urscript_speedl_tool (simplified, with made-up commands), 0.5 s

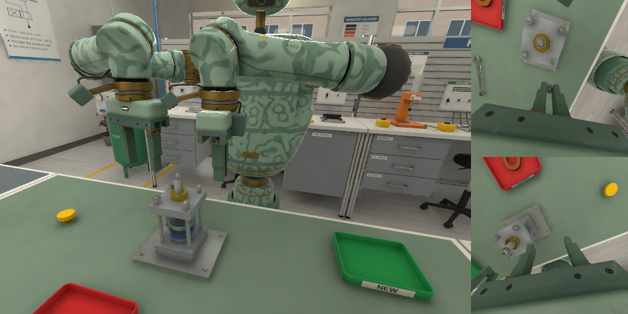R -182 169 400, -1 100 0, -90 -1 44, 56. L -24 177 372, 1 100 0, 20 0 98, 12. Base. Camera 351, 1 37 93, 100 -2 0

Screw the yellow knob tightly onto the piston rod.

right: speedl(in_tool([0.057, 0.186, 0.110, 0.01, -0.02, -0.34]), a=5)
right: rq_move(124)
left: speedl(in_tool([0.073, -0.006, 0.005, 0.00, 0.00, 0.00]), a=5)
left: rq_move(255)
set_base([0.000, 0.000, 0.000])
